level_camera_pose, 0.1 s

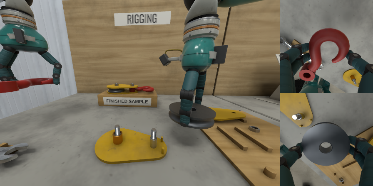R 119 91 207, 0 100 -1, 59 0 81, 88, tips 0 -55 146, 12 50 147, -12 50 147. L -323 35 291, 1 100 -1, 81 0 59, 68, tips 0 47 145, 12 -39 147, -12 -38 147. Base. Head 4 14. Camera 175, 0 24 97, 100 0 0
R530523302500600499559500581088t500500500i500500500m500500500 L419509323501600499581500559068t500500500i500500500m500500500 B500500500 E500500

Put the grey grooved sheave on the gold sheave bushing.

R515522302501600499555500584073t500530497i500474498m500475498 L419508323501600499581500559053t500474496i500521497m500520495
